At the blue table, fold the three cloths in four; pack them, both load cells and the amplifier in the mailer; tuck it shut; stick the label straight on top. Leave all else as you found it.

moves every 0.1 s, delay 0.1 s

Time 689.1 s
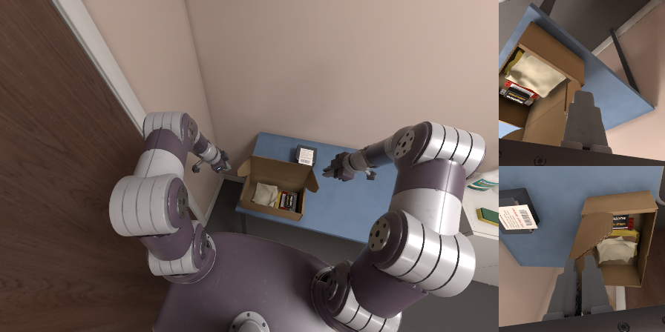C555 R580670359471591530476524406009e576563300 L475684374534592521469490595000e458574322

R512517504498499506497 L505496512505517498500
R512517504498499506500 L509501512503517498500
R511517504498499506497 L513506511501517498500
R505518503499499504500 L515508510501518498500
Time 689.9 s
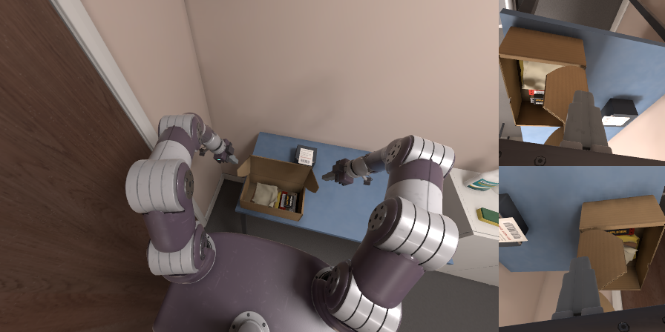C555 R583685362460588526476517404000e586580308 L483687384546588506518484597000e458584332

hold
hold
L500499497500500500500
L500499498
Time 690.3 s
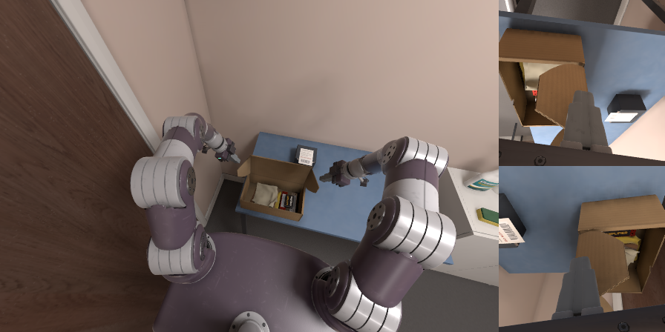C555 R582687362460588526476517405000e585582309 L485687385548588504524483596000e459587334

hold
hold
hold
hold
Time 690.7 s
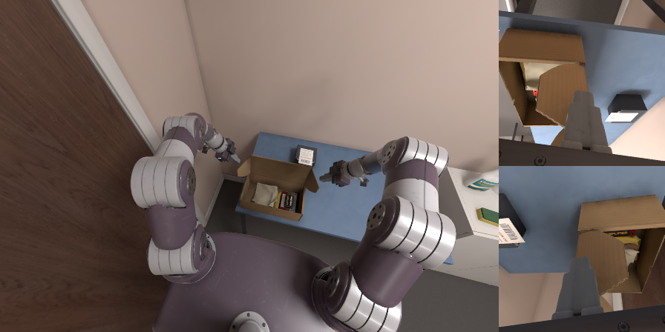C555 R582688362460588526476517405000e585582309 L485688385548588504524483596000e459587334

hold
R499499499
R499499499 L499499499
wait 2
R491499497 L507499493
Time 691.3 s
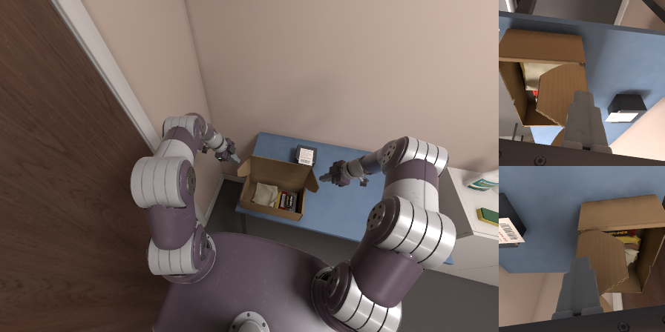C555 R582687362460588526476517405000e585582309 L485687385548588504524483596000e459587334

R482498495 L514499488
R480498495 L516498487
R483498497 L514498489
R485500498 L512499490
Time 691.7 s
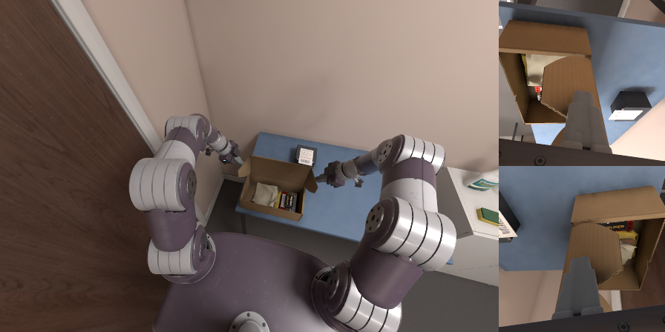C555 R575687361460588526476517405000e582580309 L490687381548588504524483596000e461586332

R486500498 L512500491
R486501497 L511501491
R486501497 L510501491
R490502492499500500500 L506502489
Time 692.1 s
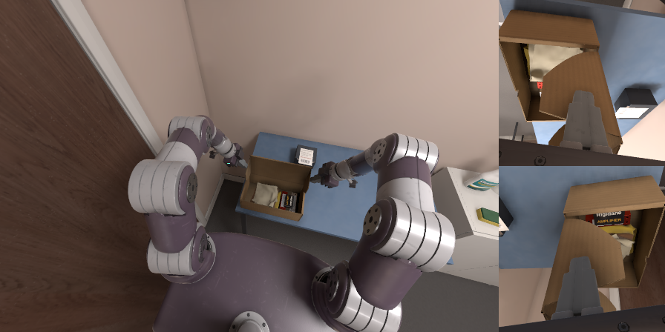C555 R570688360460588526476517405000e578579309 L495688378548588504524483596000e464585331

R493504488 L500504486499500500500
R496505486499499501500 L497505485498500500500
R496506485498500501500 L496506486
R497507486498500501500 L497508487498500501500
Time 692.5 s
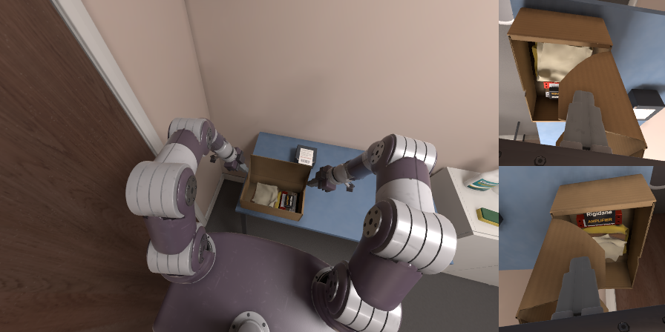C555 R567689357460588525476516404000e577579309 L495689374547588503524484596000e465584329

R497508488 L497508487
R498505492 L498505491
hold
hold
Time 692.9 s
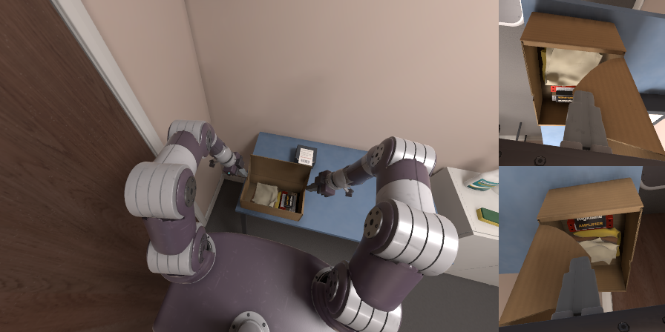C555 R566692352459588523476514404000e577581308 L494693369547588501524486596000e464585328

hold
R505496501498500497510 L496496504500500503509
R510493504497501495518 L493492508500499506518
R511492506497501494500 L493491511500499507500
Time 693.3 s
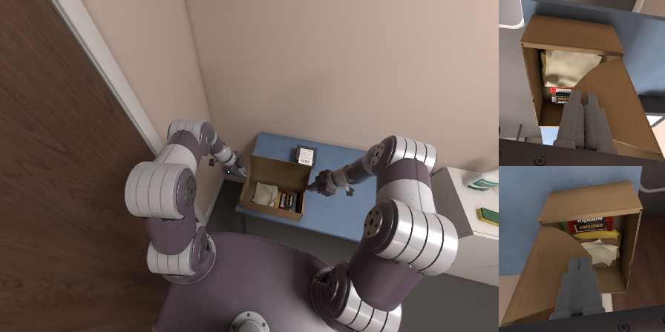C555 R568691353462590522476513404015e577580308 L493692370544590501524487596017e464585328

R510492507497501495509 L495492512500499506509
R507493510497500496500 L499493512500500505500
R505493512498500497509 L502494512500500503509
R504494513498500497500 L503494513499500503500
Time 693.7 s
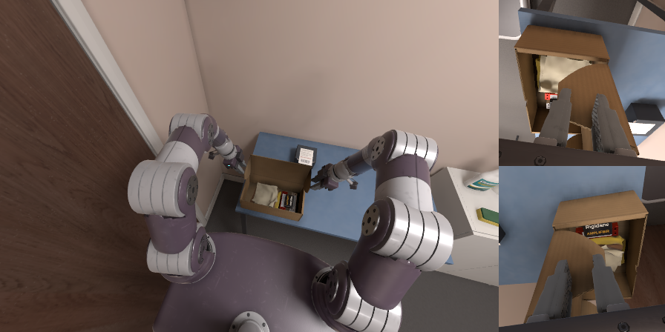C555 R571689356467593519476511404027e577577310 L491689375537593501524489596027e466582330

R504494513498500497509 L502494513499499503509
R504494513498500498500 L502493514499499503500
R504493513498501498509 L503493513499500503509
R504494513498501498500 L503493513500500503500
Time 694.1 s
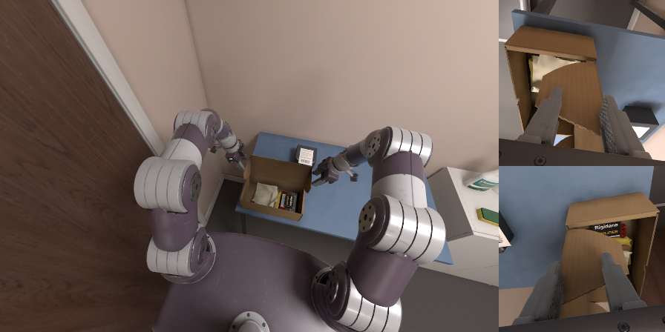C555 R573686362471594515476508403054e576577312 L493687382533594500524492597054e468582333

R504494512498500498500 L503494512500500503500
R502496507 L502496507
R500498502500500499500 L501498502
hold
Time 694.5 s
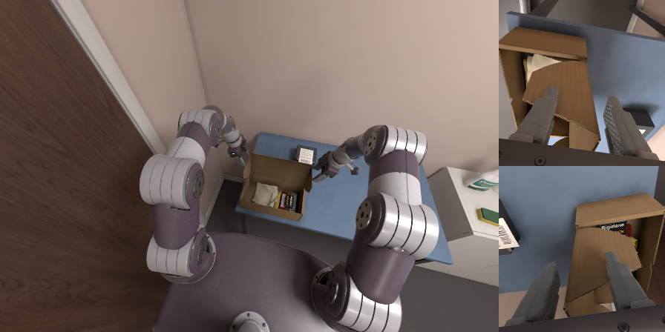C555 R574685367473595513476506403054e575578314 L494685386530596499524494597054e469583335

hold
R497499500501495499500 L503498499502505500500
R494498501503489498500 L506498498504511501500
R492498502504486497500 L508498498504514501500
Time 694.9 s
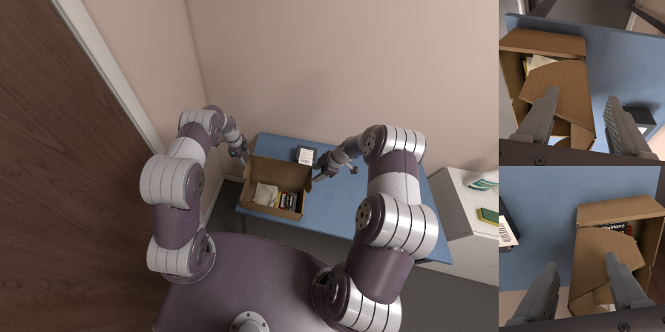C555 R574685367474596513478507403054e574578315 L494685386530596499527492596054e470583335

R492498502504485497500 L508498498504515501500
R492498502503485497500 L508498498505515501500
R492498502503486497500 L508498498505514501500
R492498502504486497500 L508498497505514501500
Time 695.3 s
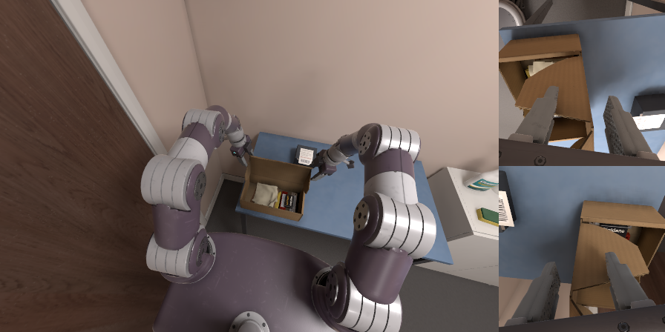C555 R571684368476596512503513401054e572578315 L498684386527596500549486586054e472583334

R493498501504487498500 L507498497504513501500
R495499500502492499500 L504499498502508500500
R498499500
L500499499
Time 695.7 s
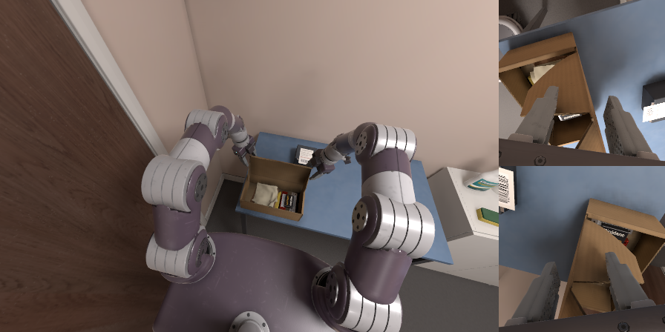C555 R568684369477596512518517403054e570578315 L500684385526596500561483577054e474583334

R500499499500500500500 L500499499500500500500
hold
R499499498 L500499498
R496500496 L500500495
R493500493 L500500491
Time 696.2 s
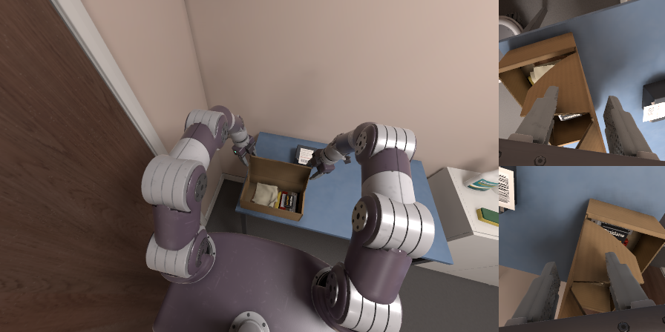C555 R568684369477597512518517403054e570578315 L500684385526596500561483577054e474583334

R493502488 L499502486
R494504484 L497504483
R494507481 L495507481
R495507482 L495508482
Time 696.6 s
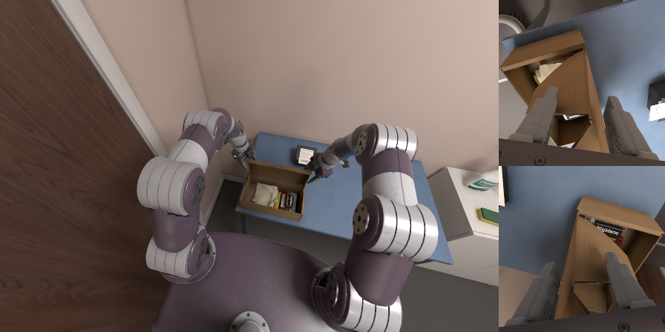C555 R566685364477597513518517403054e569576314 L499686380526596500561483577054e474581331

R495508483 L496508483
R495510483 L496509484
R496511484 L496510485
R496511485 L497510486
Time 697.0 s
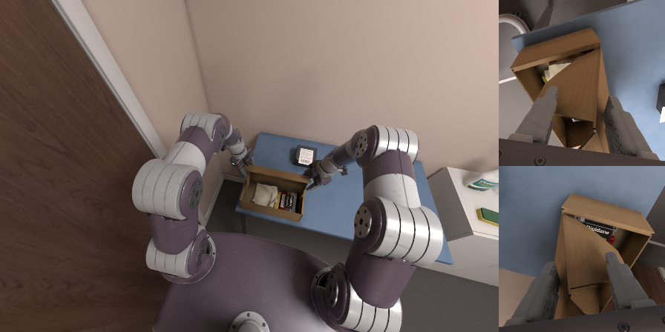C555 R564689358477596513518517403055e568576313 L497690373527596500561483577054e473581329

R497508490 L498507491
hold
hold
hold
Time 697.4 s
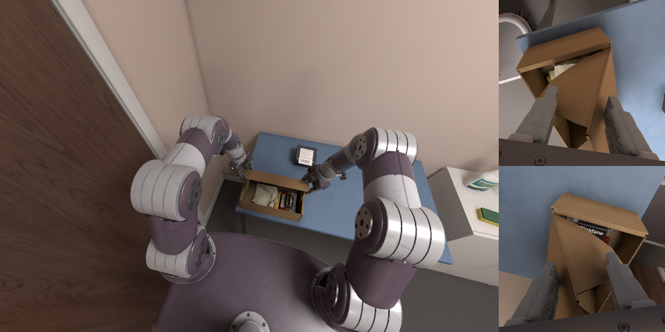C555 R563692355477596513517517403054e568577312 L497692371527596500561483577054e473582328

R499505494 L499504495
R498511490 L498509491
R497514487 L497512489
R497514488 L497512489
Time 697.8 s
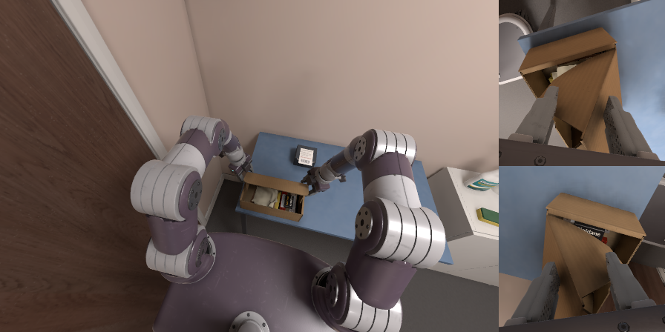C555 R563694353477596513518517403055e568578312 L496695368526596500561483577054e473583328

R499514489 L496512491
R501514489 L496513492
R502514490 L495512493
R502513491 L496511494
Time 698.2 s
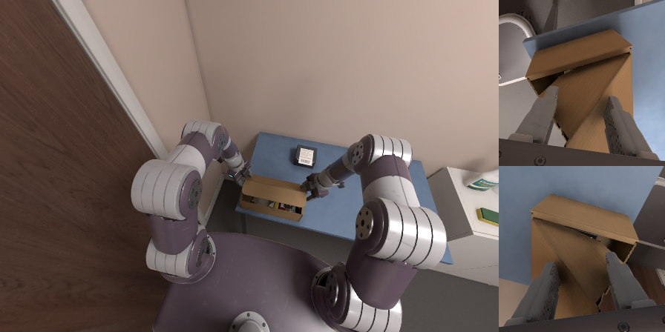C555 R563700349477596513518517403055e569582312 L495700365527596500561483577054e472586328

R501512493 L497510495
R499511493 L498510494
R499508495 L499506496
hold
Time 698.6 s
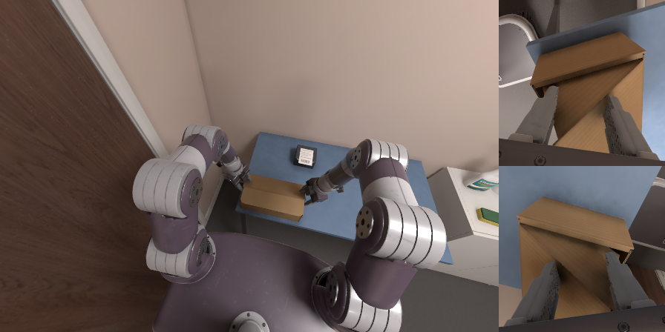C555 R563704347476596513518517403054e569585312 L493705363527596500561483577054e471589328

hold
hold
R506488497
R511475495499502499494
R504471494499509498500
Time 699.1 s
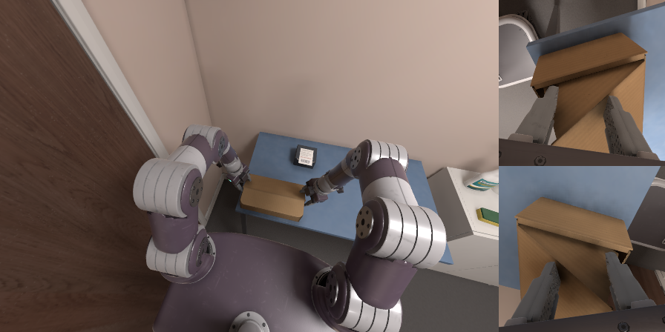C555 R564703346477596512518517403054e570584311 L493705363526596500561483577054e472589328

R494476491498516498494
R488479490497519497500
R487479490496519497494
R487480490496519497500
